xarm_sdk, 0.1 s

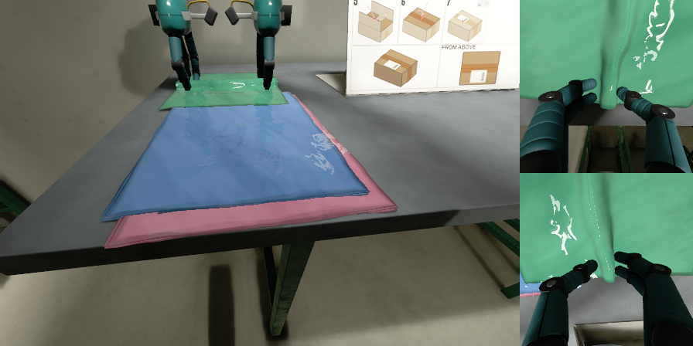R 653 -84 17, 1 0 -100, 100 -5 1, 23, tips 0 -21 145, 12 19 146, -12 19 146. L 668 98 17, 0 1 -100, -100 6 0, 28, tips 0 23 145, 12 -21 146, -12 -21 146. Base. Head -7 40. Camera 180 -10 130, 76 -9 -65, -12 -99 0
right.set_servo_cartesian([653.3, -84.5, 17.1, 179.6, -0.3, 86.9])
right.set_gripper_position(154)
right.move_thumb(0.0, -21.2, 145.0)
right.move_index(11.5, 18.7, 146.4)
right.move_middle(-11.5, 18.9, 146.1)
left.set_servo_cartesian([668.0, 97.8, 17.1, -179.8, 0.4, -93.4])
left.set_gripper_position(186)
left.move_thumb(0.0, 23.3, 145.1)
left.move_index(11.5, -21.4, 146.1)
left.move_middle(-11.5, -21.3, 146.2)
base.move(0.0, 0.0, 0.0)
head.move(-7.1, 40.4)

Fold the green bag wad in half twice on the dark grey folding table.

right.set_servo_cartesian([653.5, -84.8, 12.3, 179.7, -0.2, 86.8])
right.set_gripper_position(105)
right.move_thumb(0.0, -17.2, 145.0)
right.move_index(11.5, 15.1, 146.4)
right.move_middle(-11.5, 14.9, 146.1)
left.set_servo_cartesian([669.1, 98.7, 12.1, -179.9, 0.5, -93.3])
left.set_gripper_position(139)
left.move_thumb(0.0, 19.3, 145.1)
left.move_index(11.5, -17.4, 146.1)
left.move_middle(-11.5, -17.3, 146.2)
base.move(0.0, -0.1, 0.0)
head.move(-7.0, 40.3)
